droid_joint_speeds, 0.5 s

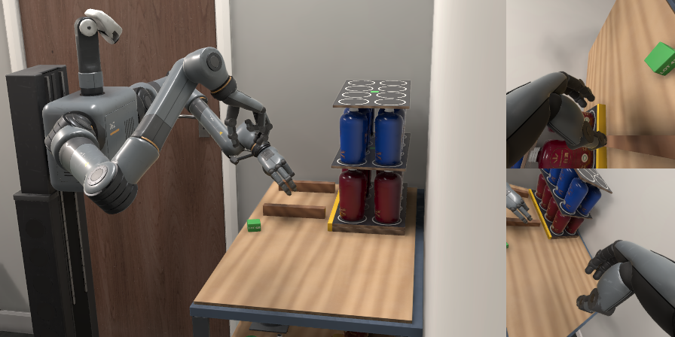R joints 53 59 -14 124 80 -97 28, 520 -152 381, 0 -1 -100, 82 57 0, 41, tips 17 18 124, 26 75 125, 6 75 125, -13 40 67. L joints 15 94 -45 126 28 -9 12, 544 266 117, 55 8 -83, -42 89 -19, 59, tips 16 -9 124, 27 -85 125, 6 -84 125, -13 -40 66. Torso joints 609. Base. Camera 889 -1732 803, -21 93 -29, 98 21 -3

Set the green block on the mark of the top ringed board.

[-0.03, 0.00, 0.00, 0.02, -0.02, 0.02, 0.00, 0.57, 0.000, 0.000, 0.000, 0.000, 0.000, 0.000, 0.000, 0.000, 0.000, 0.000, 0.000, 0.000, 0.89, -0.10, -0.47, 0.16, 2.04, -0.75, -1.21, 0.38, 0.000, 0.000, 0.000, 0.000, 0.000, 0.000, 0.000, 0.000, 0.000, 0.000, 0.000, 0.000, 0.011, 0.000, 0.000, 0.000]
